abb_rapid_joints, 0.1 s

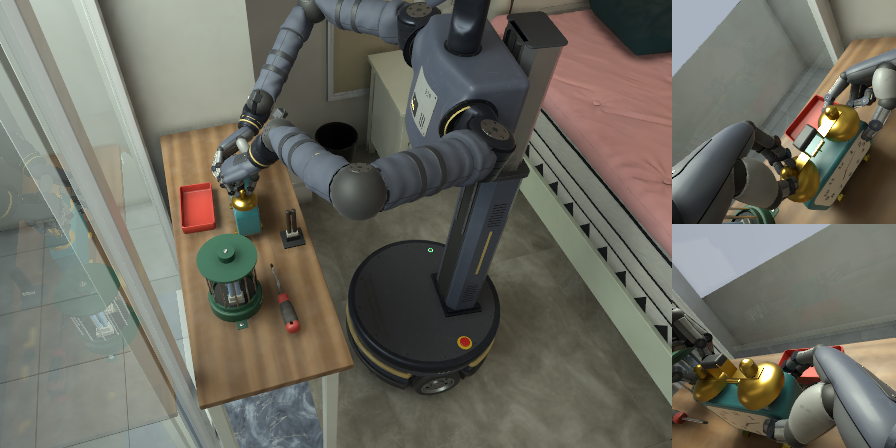R joints 82 47 -116 96 61 9 91, 567 -68 88, -9 88 -46, 99 10 0, 52, tips 16 13 124, 24 80 126, 7 80 125, -10 43 56, -22 42 51. L joints 108 29 -115 107 63 -54 74, 555 49 154, 0 0 -100, -95 30 0, 9, tips 16 -34 124, 24 -58 125, 6 -58 125, -10 -41 57, -21 -41 52. Torso joints 666. Base. Camera 517 990 1124, -13 -63 -77, -98 18 1
T_ROB_R: MoveAbsJ [82.1,47.4,-115.5,95.8,60.8,9.1,90.8], vmax, fine, tool0;
T_ROB_R: g_MoveTo 52.1;
T_ROB_R: Set_thumb [15.6,12.9,124.4];
T_ROB_R: Set_index [24.3,80.0,125.6];
T_ROB_R: Set_middle [6.7,80.0,124.7];
T_ROB_R: Set_ring [-9.9,42.8,56.2];
T_ROB_R: Set_little [-21.9,41.8,50.8];
T_ROB_L: MoveAbsJ [107.6,29.2,-114.5,107.4,62.9,-54.5,73.8], vmax, fine, tool0;
T_ROB_L: g_MoveTo 8.7;
T_ROB_L: Set_thumb [16.0,-34.0,124.4];
T_ROB_L: Set_index [23.7,-57.6,125.5];
T_ROB_L: Set_middle [5.6,-57.7,125.4];
T_ROB_L: Set_ring [-9.6,-40.7,57.2];
T_ROB_L: Set_little [-21.4,-40.9,51.9];
Set_torso [665.8];
Set_base [0.0,0.0,0.0];

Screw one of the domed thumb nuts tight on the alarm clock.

T_ROB_R: MoveAbsJ [82.1,47.3,-115.7,95.7,60.6,9.3,90.8], vmax, fine, tool0;
T_ROB_R: g_MoveTo 37.6;
T_ROB_R: Set_thumb [14.6,42.9,117.9];
T_ROB_R: Set_index [23.1,66.2,123.7];
T_ROB_R: Set_middle [5.8,63.4,120.2];
T_ROB_R: Set_ring [-10.0,43.1,56.1];
T_ROB_R: Set_little [-21.5,41.8,50.7];
T_ROB_L: MoveAbsJ [108.8,32.0,-117.3,104.9,73.4,-40.8,48.2], vmax, fine, tool0;
T_ROB_L: g_MoveTo 0.0;
T_ROB_L: Set_thumb [15.0,-44.5,121.4];
T_ROB_L: Set_index [22.8,-52.8,123.8];
T_ROB_L: Set_middle [5.6,-51.5,122.3];
T_ROB_L: Set_ring [-10.1,-41.3,56.6];
T_ROB_L: Set_little [-21.1,-41.3,51.4];
Set_base [0.2,0.0,0.0];
